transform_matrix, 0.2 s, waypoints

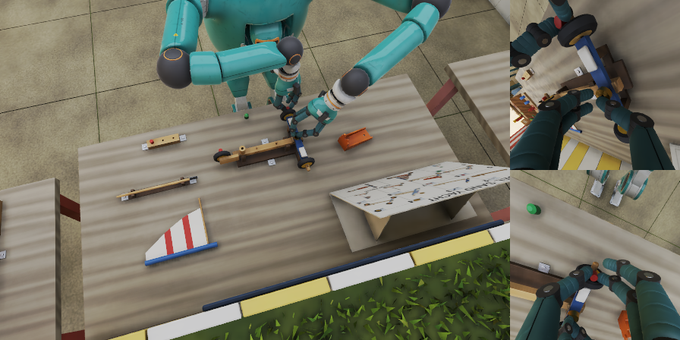R 395 -6 880, 4 5 -100, -43 90 3, 9, tips 0 -12 146, 12 19 147, -12 10 147. L 509 -6 890, 2 -58 -82, 51 71 -49, 3, tips 0 10 145, 12 -10 147, -12 -10 147. Base. Camera 940 -260 1715, -38 10 -92, 26 96 0
right matrix: -0.900 -0.434 0.039 0.395 -0.432 0.900 0.047 -0.006 -0.055 0.026 -0.998 0.880; gripper: 0.009; thumb: 0.000 -0.012 0.146; index: 0.012 0.019 0.147; middle: -0.012 0.010 0.147
left matrix: -0.858 0.514 0.016 0.509 0.412 0.706 -0.576 -0.006 -0.307 -0.488 -0.817 0.890; gripper: 0.003; thumb: 0.000 0.010 0.145; index: 0.012 -0.010 0.147; middle: -0.012 -0.010 0.147
base: 0.000 0.000 0.000

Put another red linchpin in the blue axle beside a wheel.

right matrix: -0.900 -0.434 0.038 0.395 -0.432 0.900 0.047 -0.007 -0.054 0.026 -0.998 0.879; gripper: 0.000; thumb: 0.000 -0.011 0.146; middle: -0.012 0.005 0.144
left matrix: -0.862 0.508 0.000 0.505 0.417 0.707 -0.571 -0.006 -0.290 -0.492 -0.821 0.880; gripper: 0.016; thumb: 0.000 0.023 0.149
